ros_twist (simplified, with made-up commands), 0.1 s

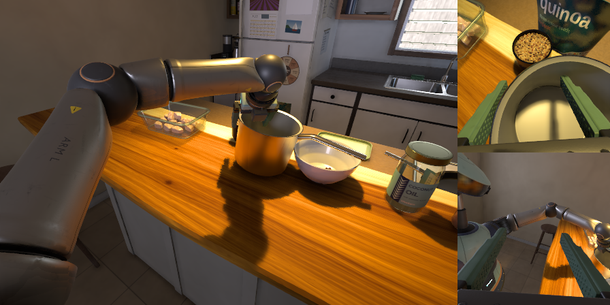R 322 -123 1440, -30 95 -8, 95 31 6, 80. L 646 355 1174, 50 44 -75, 66 -75 0, 78. Camera 113 52 1448, 70 49 -52, 58 -82 0

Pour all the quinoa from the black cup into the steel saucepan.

right_twist: {linear: {x: 0.000, y: 0.000, z: 0.000}, angular: {x: 0.00, y: 0.00, z: 0.00}}
right_gripper: {position: 0.080}
left_twist: {linear: {x: -0.046, y: 0.019, z: -0.003}, angular: {x: -0.05, y: -0.08, z: 0.00}}
left_gripper: {position: 0.067}
